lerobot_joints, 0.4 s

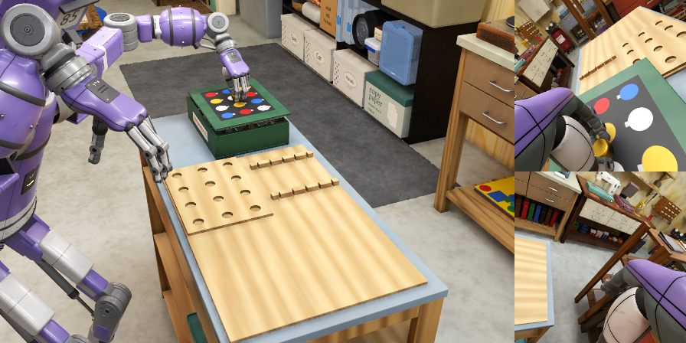R joints 137 54 -50 100 -100 113 -141, 489 -271 408, 0 0 -100, 100 0 0, 96, tips 15 -12 123, 21 106 124, 4 106 125, -13 107 122. L joints 104 103 -77 74 132 -73 -78, 357 592 122, 5 1 -100, -76 65 -3, 17, tips 14 -28 124, 23 -61 125, 6 -60 125, -10 -43 56. Torso joints 348. Base. Camera 883 -884 825, -25 81 -53, 96 29 -2
{"right_j1.pos": 136.5, "right_j2.pos": 54.0, "right_j3.pos": -49.7, "right_j4.pos": 99.7, "right_j5.pos": -100.0, "right_j6.pos": 113.1, "right_j7.pos": -141.0, "right_grip.pos": 100, "right_thumb_x.pos": 15.0, "right_thumb_y.pos": -12.0, "right_thumb_z.pos": 123.1, "right_index_x.pos": 21.1, "right_index_y.pos": 105.6, "right_index_z.pos": 124.2, "right_middle_x.pos": 4.0, "right_middle_y.pos": 106.3, "right_middle_z.pos": 125.3, "right_ring_x.pos": -12.5, "right_ring_y.pos": 106.7, "right_ring_z.pos": 121.6, "left_j1.pos": 104.0, "left_j2.pos": 103.3, "left_j3.pos": -77.4, "left_j4.pos": 73.8, "left_j5.pos": 132.4, "left_j6.pos": -72.7, "left_j7.pos": -77.7, "left_grip.pos": 18, "left_thumb_x.pos": 14.2, "left_thumb_y.pos": -28.1, "left_thumb_z.pos": 124.2, "left_index_x.pos": 23.5, "left_index_y.pos": -61.1, "left_index_z.pos": 125.2, "left_middle_x.pos": 5.5, "left_middle_y.pos": -60.1, "left_middle_z.pos": 125.4, "left_ring_x.pos": -9.9, "left_ring_y.pos": -43.3, "left_ring_z.pos": 55.7, "t1.pos": 347.8, "forward.pos": 0.0, "left.pos": 0.0, "turn_left.pos": 0.0}

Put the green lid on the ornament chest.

{"right_j1.pos": 136.5, "right_j2.pos": 54.1, "right_j3.pos": -49.6, "right_j4.pos": 99.7, "right_j5.pos": -100.0, "right_j6.pos": 113.1, "right_j7.pos": -141.0, "right_grip.pos": 100, "right_thumb_x.pos": 14.9, "right_thumb_y.pos": -12.0, "right_thumb_z.pos": 123.1, "right_index_x.pos": 21.1, "right_index_y.pos": 105.6, "right_index_z.pos": 124.3, "right_middle_x.pos": 3.9, "right_middle_y.pos": 106.3, "right_middle_z.pos": 125.3, "right_ring_x.pos": -12.6, "right_ring_y.pos": 106.7, "right_ring_z.pos": 121.6, "left_j1.pos": 104.1, "left_j2.pos": 103.5, "left_j3.pos": -78.0, "left_j4.pos": 74.3, "left_j5.pos": 133.1, "left_j6.pos": -71.7, "left_j7.pos": -78.1, "left_grip.pos": 3, "left_thumb_x.pos": 16.4, "left_thumb_y.pos": -48.2, "left_thumb_z.pos": 118.2, "left_index_x.pos": 21.7, "left_index_y.pos": -50.7, "left_index_z.pos": 121.5, "left_middle_x.pos": 5.4, "left_middle_y.pos": -51.8, "left_middle_z.pos": 122.0, "left_ring_x.pos": -9.9, "left_ring_y.pos": -43.4, "left_ring_z.pos": 55.7, "t1.pos": 347.8, "forward.pos": 0.0, "left.pos": 0.0, "turn_left.pos": 0.0}
